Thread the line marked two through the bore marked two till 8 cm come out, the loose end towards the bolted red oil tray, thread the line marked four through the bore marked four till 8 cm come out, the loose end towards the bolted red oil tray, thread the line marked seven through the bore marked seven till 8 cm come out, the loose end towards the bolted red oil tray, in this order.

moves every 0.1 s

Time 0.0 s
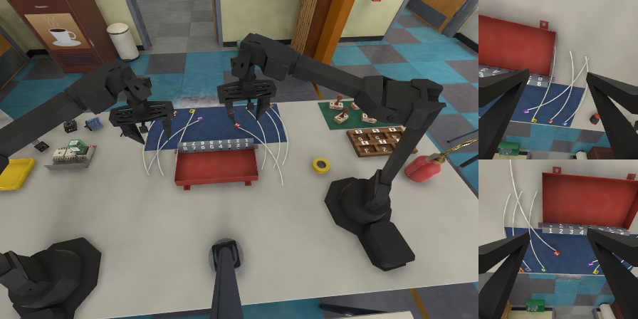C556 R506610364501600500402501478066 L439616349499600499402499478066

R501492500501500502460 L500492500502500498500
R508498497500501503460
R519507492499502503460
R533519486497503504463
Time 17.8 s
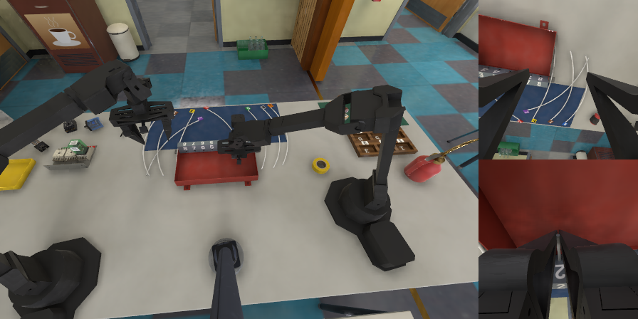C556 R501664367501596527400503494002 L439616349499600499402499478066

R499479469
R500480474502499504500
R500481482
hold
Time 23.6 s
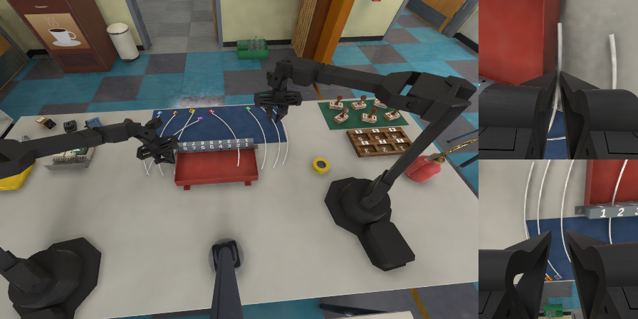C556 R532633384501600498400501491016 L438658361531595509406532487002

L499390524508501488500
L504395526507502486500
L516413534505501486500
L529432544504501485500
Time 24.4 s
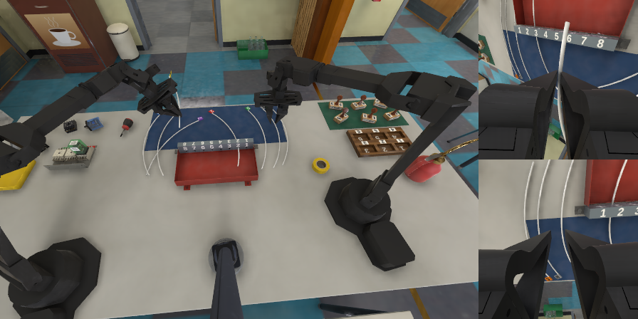C556 R532633384501600498400501491016 L451623383552584513416553492002

L560532550503502490500
L553545541
L543553529
L535554518502501498500
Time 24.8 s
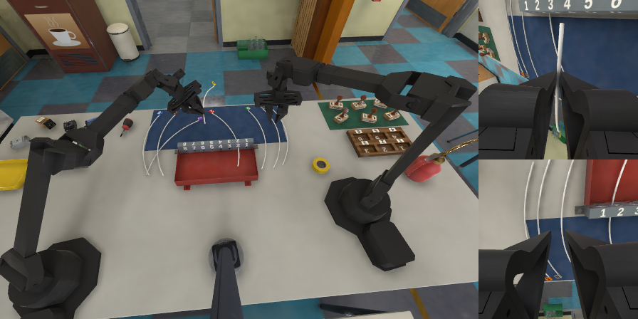C556 R532633384501600498400500491016 L470637399560579513421561493002

L527547510
L522537506
L518528503
L516523502
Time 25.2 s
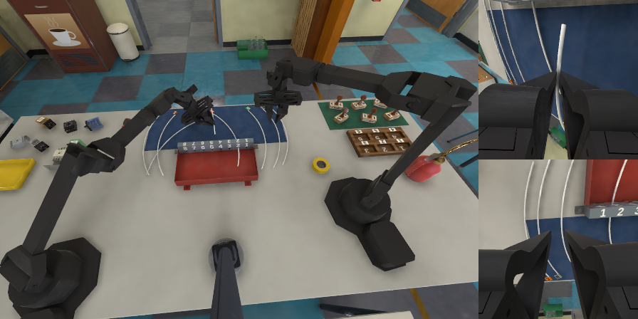C556 R532633384501600498400500491016 L476654401560579513421561494002

L514517501
L512514500
L509509501
L507504501
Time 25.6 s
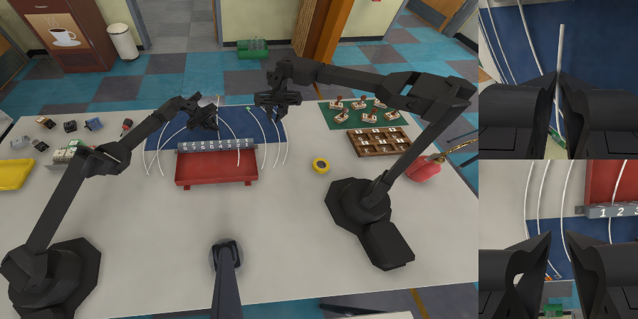C556 R532632384501600498400500491016 L479661401560579514421561494002

L505500501
L505496501
hold
hold
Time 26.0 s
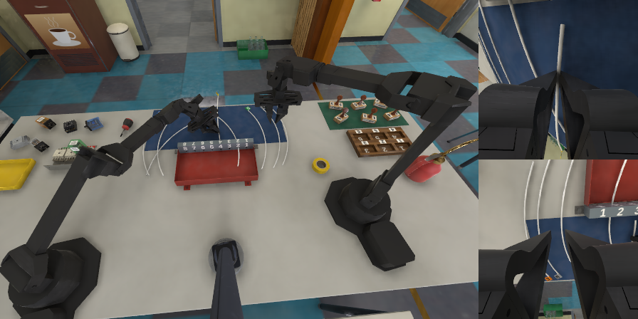C556 R532632384501600498400500491016 L480664401560579513421561494002

hold
hold
L504493498498502494500
L504497494495504489500
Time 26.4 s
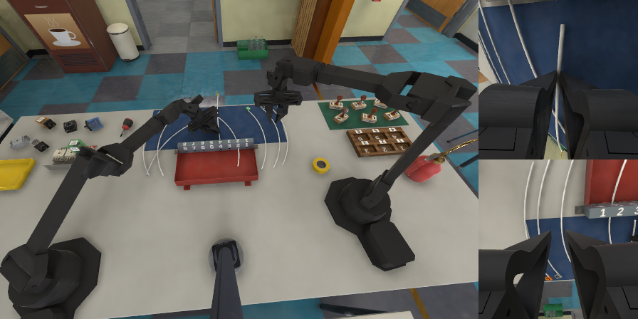C556 R532632384501600498400500491016 L480664401560579513421561494002

L504497492492505486500
L502494492492505486500
L504478495497503488500
L506463497502502491500
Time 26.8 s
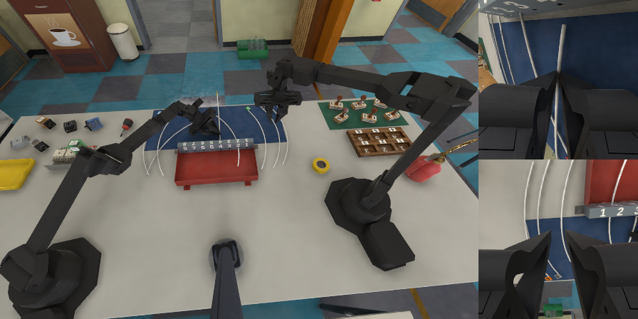C556 R532632384501600498400500491016 L481665398570571503429570493002

L507459500505501493500
L507455502
hold
hold
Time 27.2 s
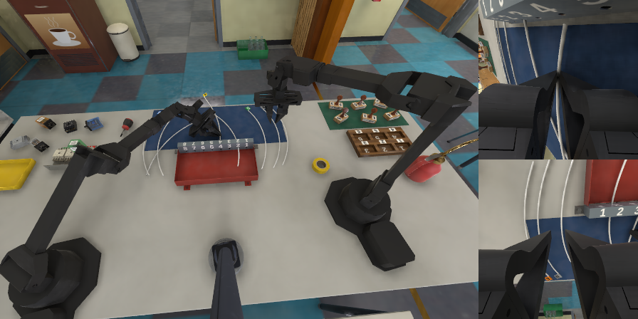C556 R532632384501600498400500491016 L481664397572569502431572493002

hold
hold
L506461503
L506461501
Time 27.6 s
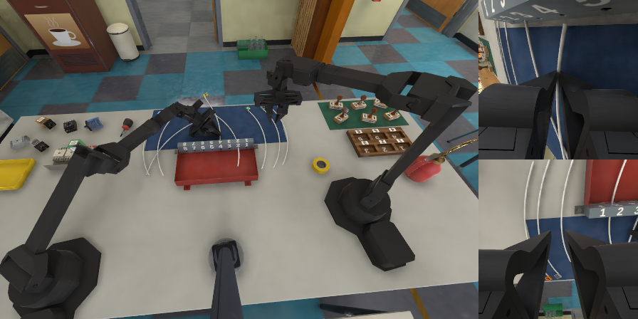C556 R532632384500600498400500491016 L481664397572569502431572493002

hold
L506460501
L506461502
L506461502
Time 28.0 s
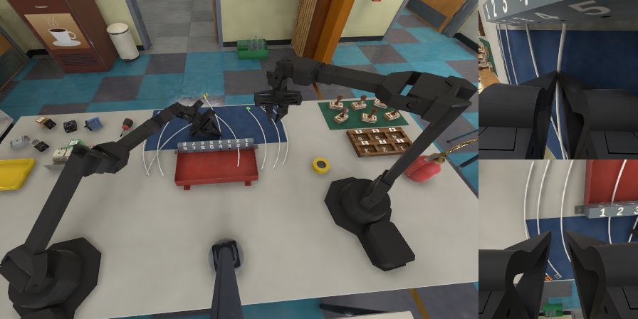C556 R532632384500600498400500491016 L482664396572569502431572493002

L506461501
L505461501
L505461499
L505462499
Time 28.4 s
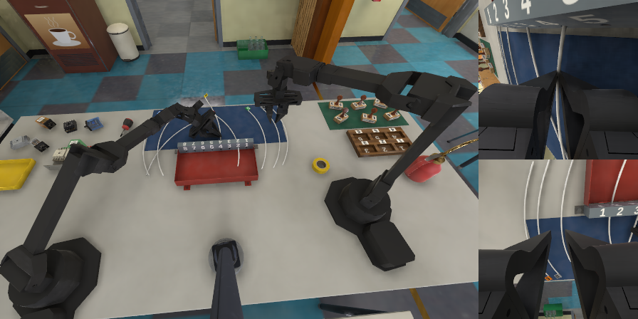C556 R532632384500600498400500491016 L482664394572569502431572493002

hold
L505462501
L505462503
hold
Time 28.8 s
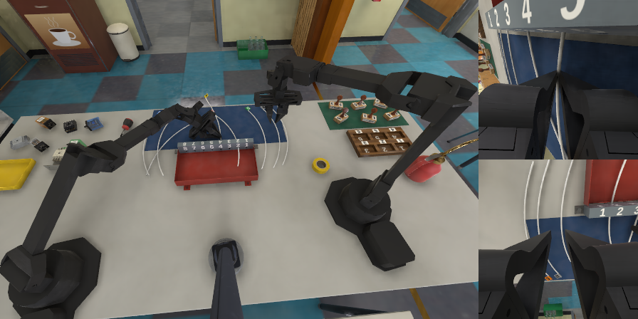C556 R532632384500600498400500491016 L482664394572569502431572493002

hold
L505477498501503498500
L505489493497506500500
L505493488494508501500
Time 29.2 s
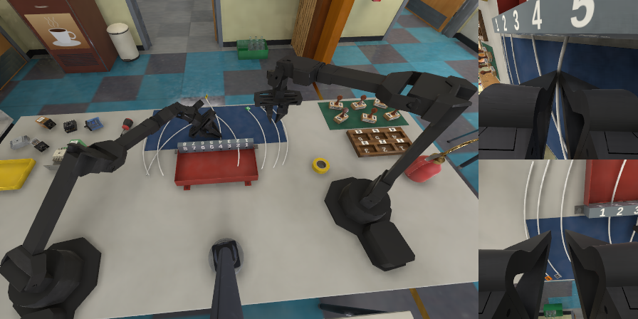C556 R532632384500600498400500491016 L482662392572569498431572494002

L505499485492509501500
L505496484493509501500
L505491486495509500500
L503490491497506500500
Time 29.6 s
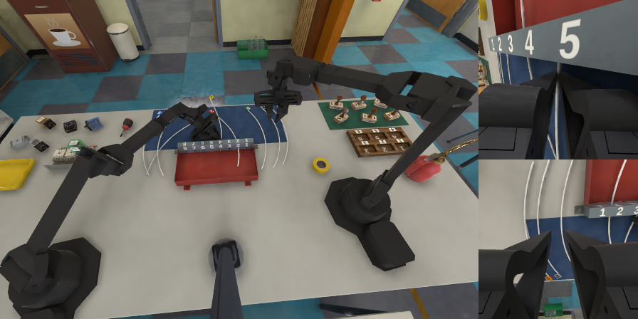C556 R532632384500600498400500491016 L483665387570570485429570493002

L502490496
hold
hold
hold
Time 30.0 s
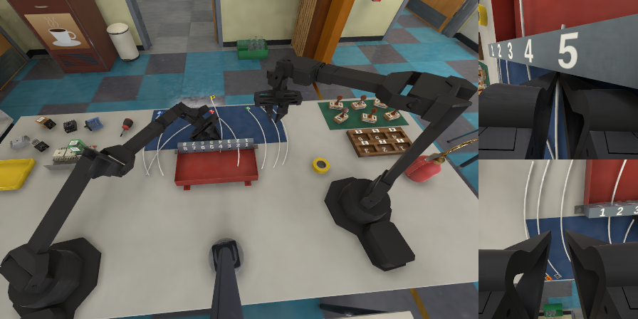C556 R532632384500600498400500491016 L483665386569570483428569494002

hold
hold
hold
L503481503503500498500
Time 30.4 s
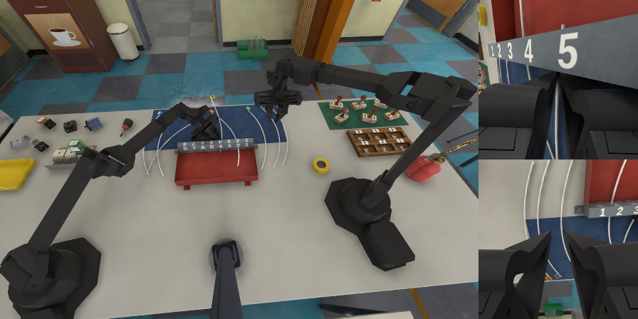C556 R532632384500600498400500491016 L483665386569570483428569494002

hold
hold
hold
hold
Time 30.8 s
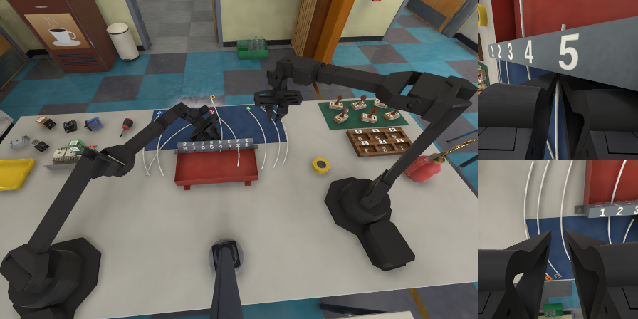C556 R532632384500600498400500491016 L483665386569570483428569494002

L502482503503500498519
L501485503502500498500
L501488502
hold
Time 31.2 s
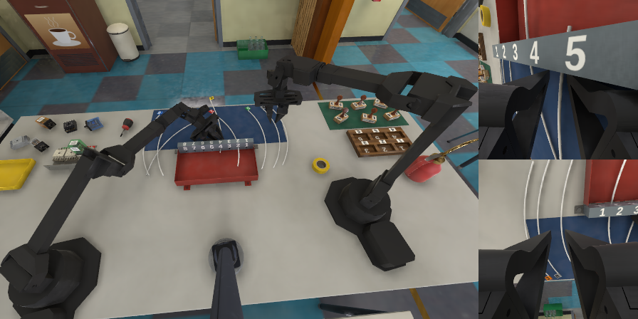C556 R532632384500600498400500491016 L484664386570569483429570494020

hold
hold
L496484503502500501500
L491462505505499503500
